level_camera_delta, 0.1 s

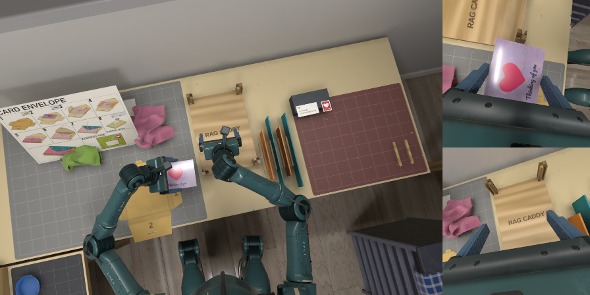R -8 1107 229, -9 77 63, 99 -1 15, 110. L -163 1172 92, 54 84 8, 15 0 -99, 99. Base. Camera 2092, 0 99 16, 100 0 0

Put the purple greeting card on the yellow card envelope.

R500500500 L500500500500500500486 B489529510
